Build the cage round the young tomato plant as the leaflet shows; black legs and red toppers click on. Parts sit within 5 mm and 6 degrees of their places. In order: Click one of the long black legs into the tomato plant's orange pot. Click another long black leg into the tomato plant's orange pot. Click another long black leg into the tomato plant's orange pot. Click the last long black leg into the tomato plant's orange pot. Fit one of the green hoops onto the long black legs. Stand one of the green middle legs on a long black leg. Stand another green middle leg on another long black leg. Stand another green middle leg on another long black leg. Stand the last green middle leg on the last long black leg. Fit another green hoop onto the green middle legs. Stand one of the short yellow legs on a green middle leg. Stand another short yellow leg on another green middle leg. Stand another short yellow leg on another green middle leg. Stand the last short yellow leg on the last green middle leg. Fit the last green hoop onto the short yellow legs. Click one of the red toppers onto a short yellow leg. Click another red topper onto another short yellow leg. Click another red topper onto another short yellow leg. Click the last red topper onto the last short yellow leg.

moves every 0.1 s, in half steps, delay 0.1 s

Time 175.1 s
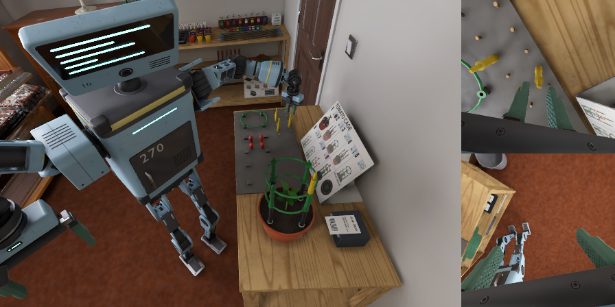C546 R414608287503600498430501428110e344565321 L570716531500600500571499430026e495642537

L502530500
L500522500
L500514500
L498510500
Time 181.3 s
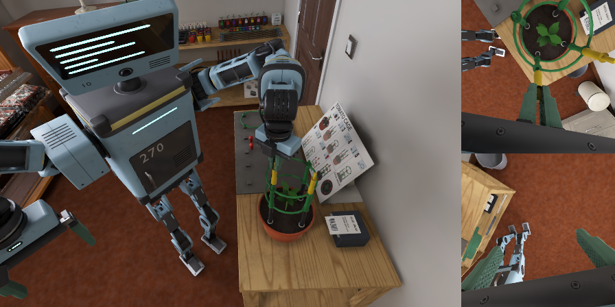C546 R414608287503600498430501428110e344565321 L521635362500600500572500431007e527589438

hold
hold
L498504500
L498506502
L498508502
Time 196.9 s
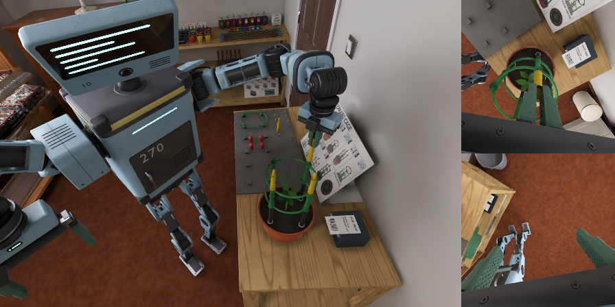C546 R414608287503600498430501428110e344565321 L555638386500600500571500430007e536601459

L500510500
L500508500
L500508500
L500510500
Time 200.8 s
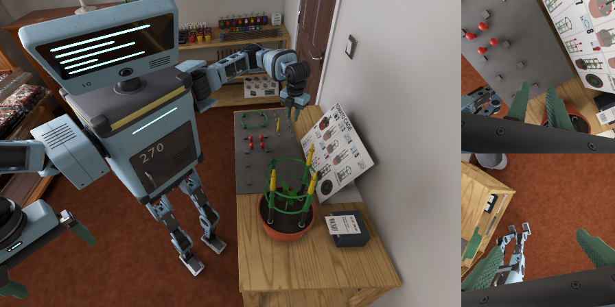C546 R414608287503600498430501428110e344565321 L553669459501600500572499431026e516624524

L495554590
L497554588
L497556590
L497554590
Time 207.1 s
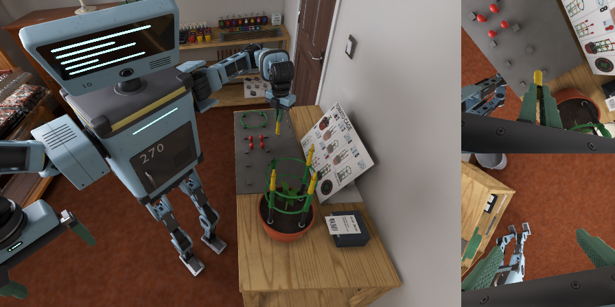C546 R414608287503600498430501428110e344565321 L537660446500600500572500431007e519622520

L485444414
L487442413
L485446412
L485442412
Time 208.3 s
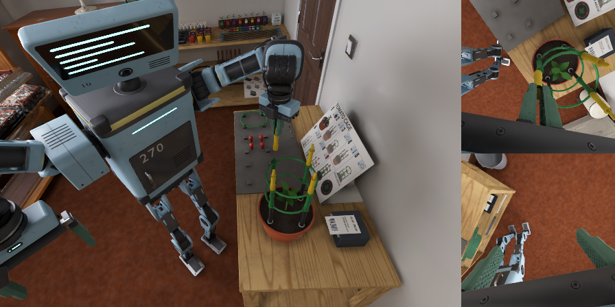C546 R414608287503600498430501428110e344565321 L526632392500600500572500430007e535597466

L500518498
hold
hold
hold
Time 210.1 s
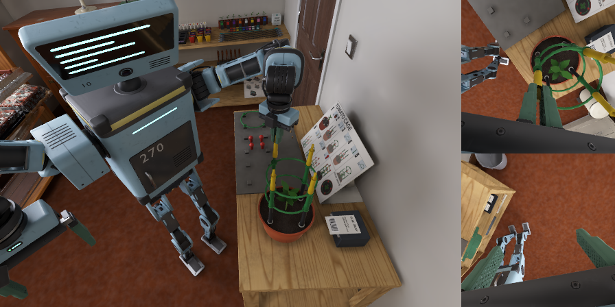C546 R414608287503600498430501428110e344565321 L526636391500600500572500430007e536599466

L498506500
L498508500
L500510500
L500510500
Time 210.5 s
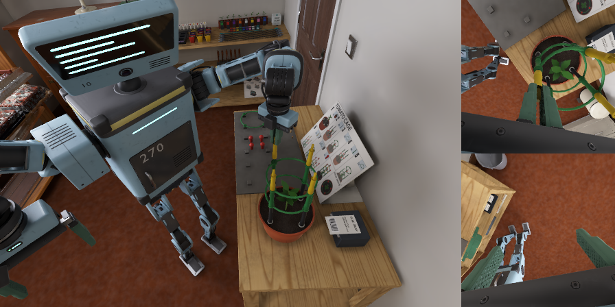C546 R414608287503600498430501428110e344565321 L525638391500600500572500431007e536600466

L500510502
L500510502
L500508500
L500508500
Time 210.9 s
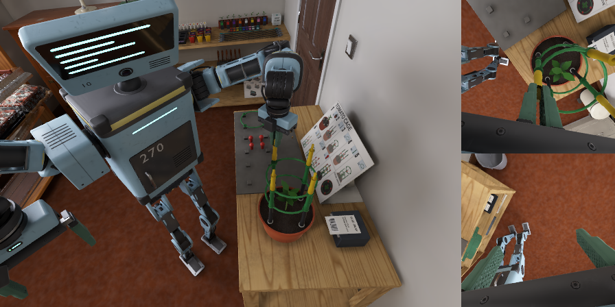C546 R414608287503600498430501428110e344565321 L525640391500600500572500431007e536601467

L500510500
L500510500
L500510500
L500510500
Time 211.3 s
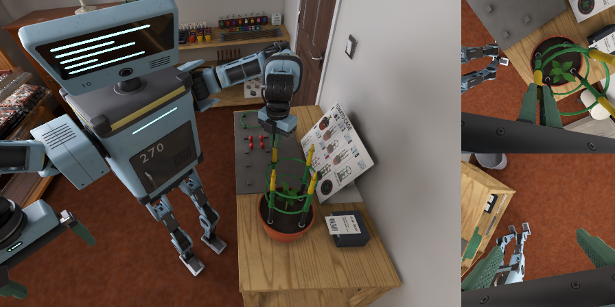C546 R414608287503600498430501428110e344565321 L525642391500600500572500431007e537602467

L500510500
hold
hold
hold
L500502500502500500515
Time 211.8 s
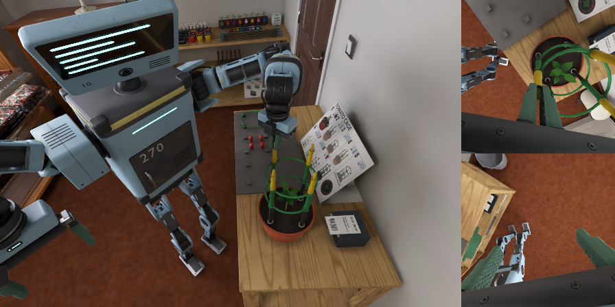C546 R414608287503600498430501428110e344565321 L525643391500600500572500431007e537603467

hold
L500500500500500500500
L500500500
hold
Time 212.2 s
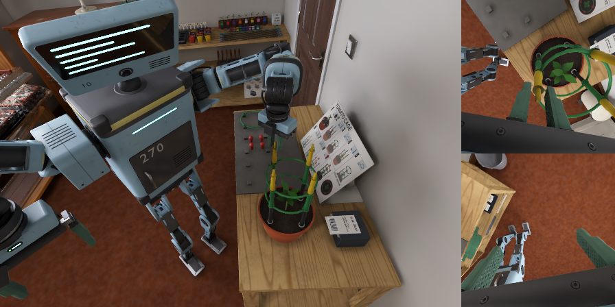C546 R414608287503600498430501428110e344565321 L525644391500600500572500431022e537603467

hold
L500492500
L500474500
L502454506e494476503
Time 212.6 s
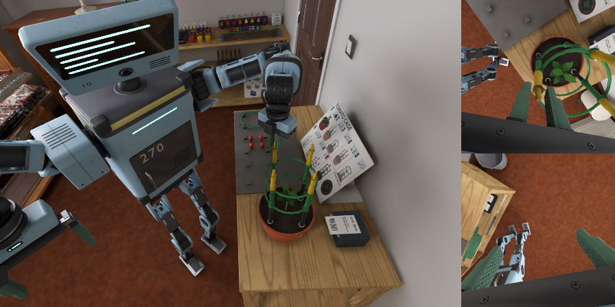C546 R414608287503600498430501428110e344565321 L525642391500600500572500431022e537602467

L502438524e490472519
L502446548500496500500
L504484577500494500500
L506526595500492502506
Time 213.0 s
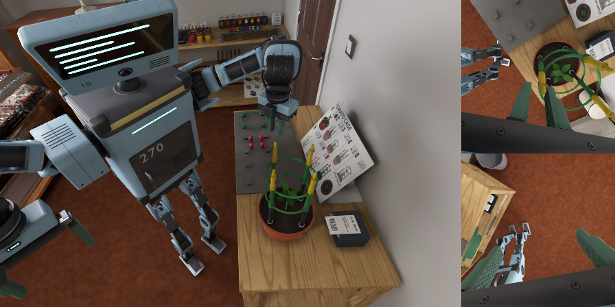C546 R414607287503600498431501428110e343565321 L526631398500600500573499432022e535598471

L508544597500490502500
L506548593500488500500
L505552591502488500500
L503554591502488500500
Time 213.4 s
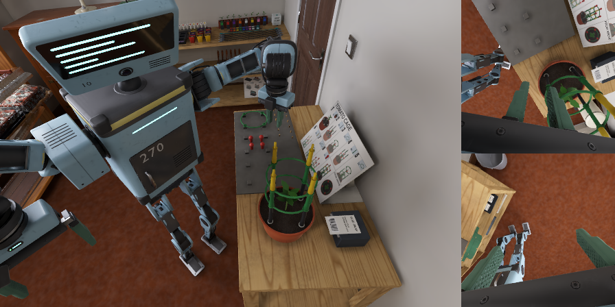C546 R414608287503600498431501428110e344565321 L528641419500600499578500438028e533606492

L505554591502488500500
L505554591500486500500
L507554591500486500500
L505552591500486500500
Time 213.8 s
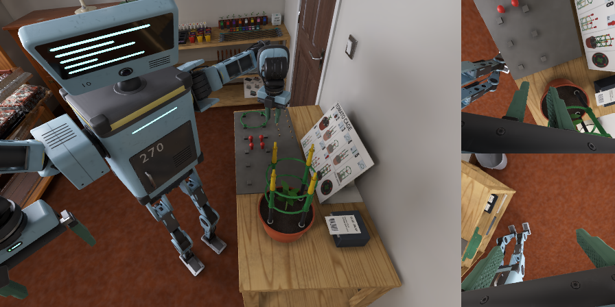C546 R414608287503600498430501428110e344565321 L529653439500600500584500446028e525617512

L505552589500486500500
L505554589502486500500e426544570
L505554591502486500500
L507552591500484500500
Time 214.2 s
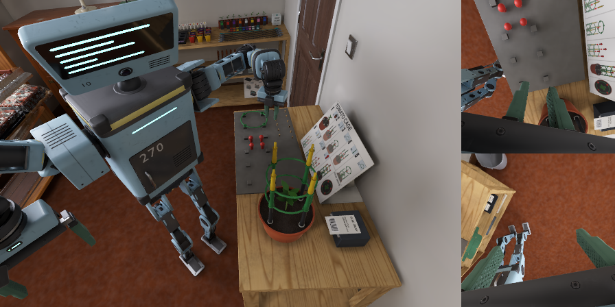C546 R414608287503600498430501428110e344565321 L531665459500600500589500455028e510626529

L505552591500484500500
L505552591500484500500
L505554591502484500500e417526533
L507554591502486500500e422524526
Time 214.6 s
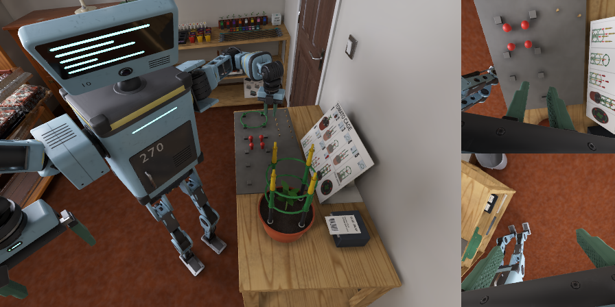C546 R414608287503600498430501428110e344565321 L532676479500600500594500466028e491633541

L507552589500486498500e426518520
L507552589500484498500e433512515
L505552591500484500500e441510511
L505554591502486500500e451508506
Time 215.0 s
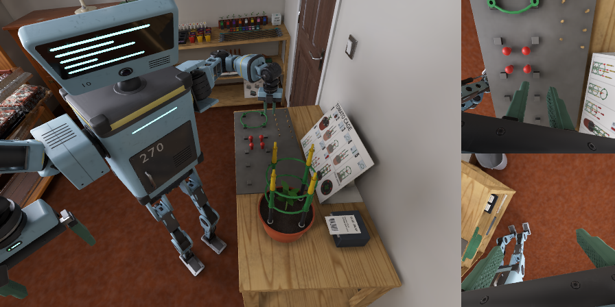C546 R414608287503600498430501428110e344565321 L534688499500600500597500477028e474637546

L505554591502486500500e455508504
L505554591500488500500e464510501
L507552591500488498500e470510502
L507552589500488498500e480510500
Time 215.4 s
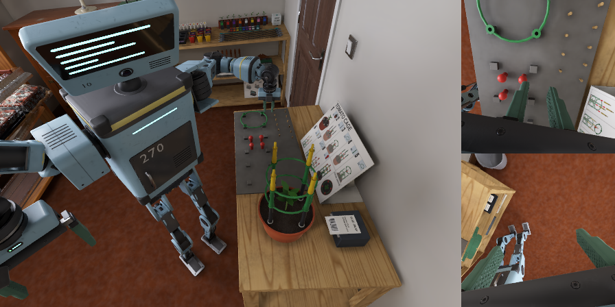C546 R414608287503600498430501428110e344565321 L536700519500600500599500487028e465639547

L505552589500488500500e488512499
L505554589502488500500e496514498
L505554585502490500500e500516496
L504552575500492500500
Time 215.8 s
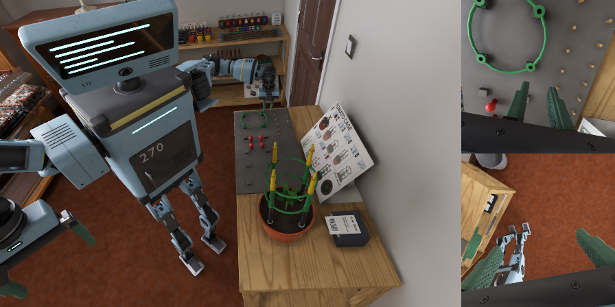C546 R414608287503600498430501428110e344565321 L537712539500600500600500496028e462642547

L503548558500494498500
L503542542502496498500
L502536524
L501526510
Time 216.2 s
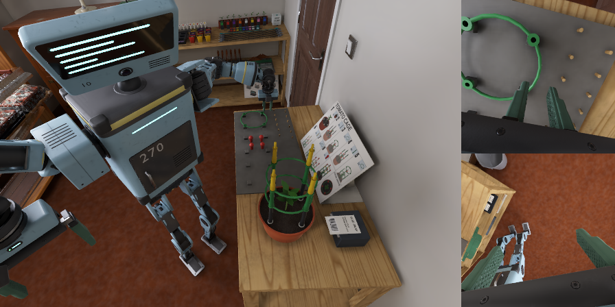C546 R414608287503600498430501428110e344565321 L538722550500600500600500500028e464645546

hold
L500502500
hold
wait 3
L500498502e498506498
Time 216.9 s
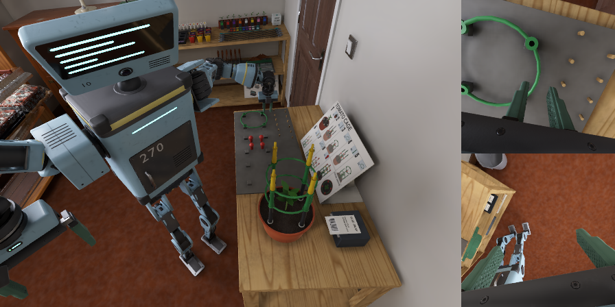C546 R414608287503600498430501428110e344565321 L538724551500600500600500500028e465646545

L498494504
L496494502
hold
hold
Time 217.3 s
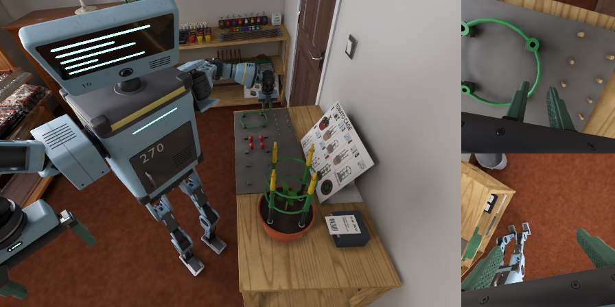C546 R414608287503600498430501428110e344565321 L538723551500600500600500500028e464646545

hold
L502514500
L502530498
L502540498
L502542498e511522493
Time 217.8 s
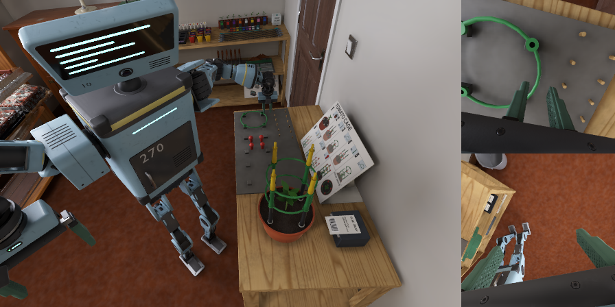C546 R414608287503600498430501428110e344565321 L538726551500600500600500500028e465647545

L500542500e509522493
L500540500e509520493
L500532500e509516493
L500524500e506514495
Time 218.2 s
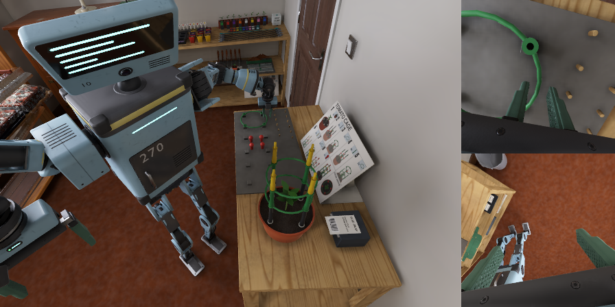C546 R414608287503600498430501428110e344565321 L538737551500600500600500500028e467652543

L498516500
L500508500
L498504502
hold
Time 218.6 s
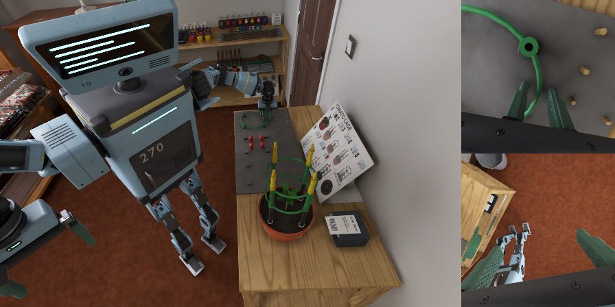C546 R414608287503600498430501428110e344565321 L538739551500600500600500500028e468654542

L500500498498500500472
hold
hold
hold
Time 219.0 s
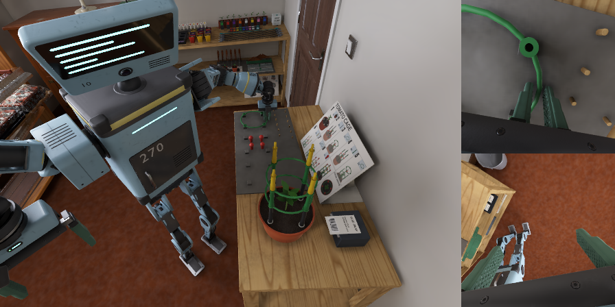C546 R414608287503600498430501428110e344565321 L538740551500600500600500500009e468654542

L500498500
L500480498
L500458494
L504438474e487472511
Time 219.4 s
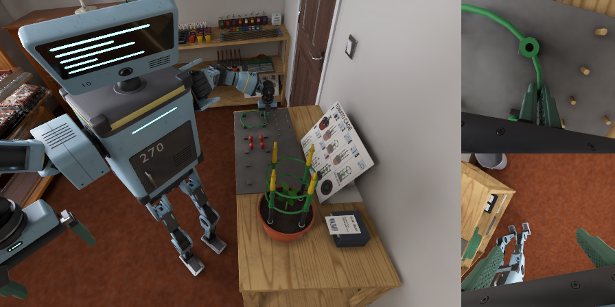C546 R414608287503600498430501428110e344565321 L538738551500600500600500500005e467653543

L506426452e489472511
L509424435502502502500e493474509
L510428423e502478506
L511432419500502500500e510480505
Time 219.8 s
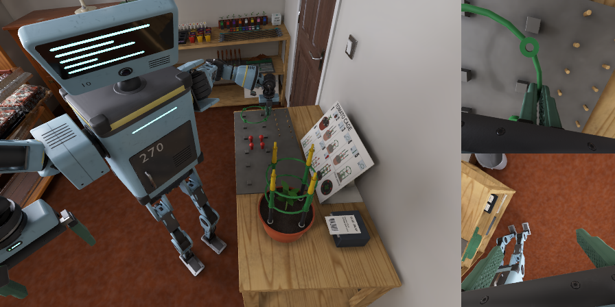C546 R414607287503600498430501428110e344565321 L539723542500600500600500500005e465647545

L511434419498502500500e514482503
L511434417e522486500
L511434417500502502500e530488498
L513434417500504502500e536488497
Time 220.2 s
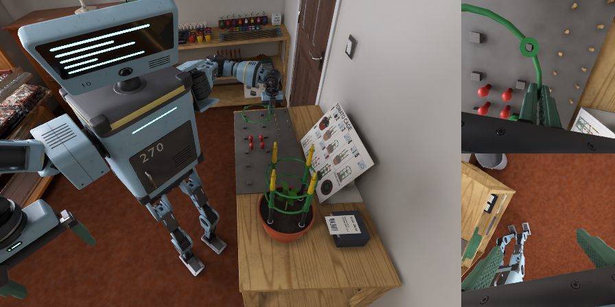C546 R414608287503600498430501428110e344565321 L541708523500600500600500498005e468643546

L513434417e543488495
L511436419500504500500e549488492
L511434419e553488490
L511434419e559486485
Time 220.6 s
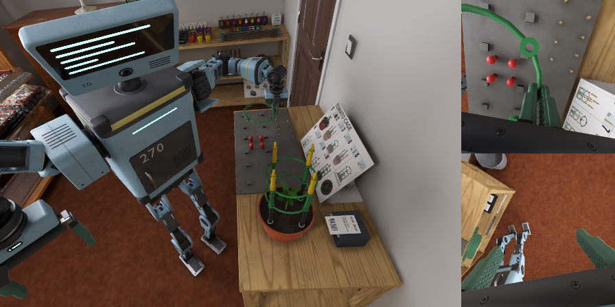C546 R414608287503600498430501428110e344565321 L543693505500600500600500496005e477640545

L511434417498504502500e566484481
L511434417e570480476
L513434417500502500500e573476472
L511436417500504500500
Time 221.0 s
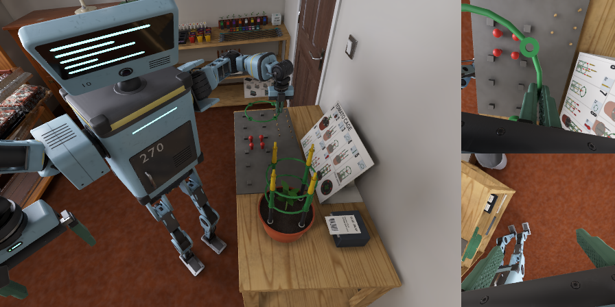C546 R414607287503600498430501428110e343565321 L545679487500600500600500494005e490637540

L511434417
L511434419500502500500
L511434419500504500500
L511434417
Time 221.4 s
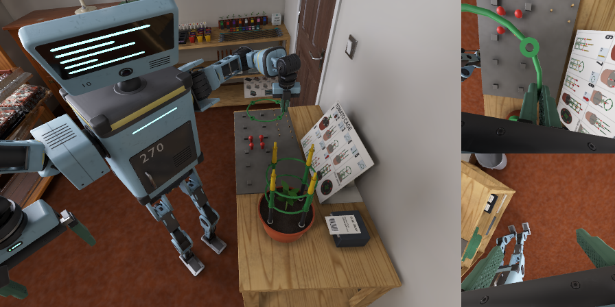C546 R414608287503600498430501428110e344565321 L547664469500600500600500492005e506629532

L513434417500502500500
L511436415500504500500
L511438413
L511442413500502500500
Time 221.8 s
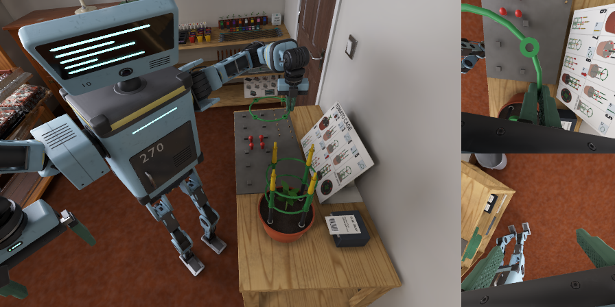C546 R414608287503600498430501428110e344565321 L549650450500600500599500489005e521620518

L511446411500504500500e542448423
L514450407e537446419
L514454405498502500500
L512462403498502500500
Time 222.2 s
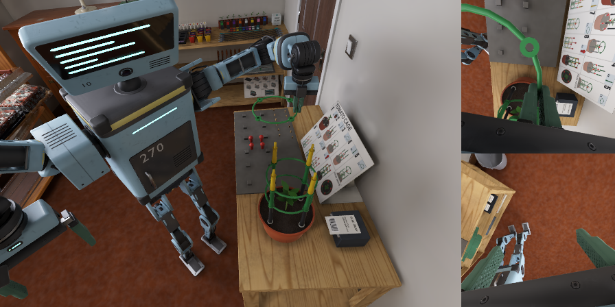C546 R414608287503600498430501428110e344565321 L552637428500600501599500487005e532606495

L512466401
L514474399500504500500
L514482397
L515490395
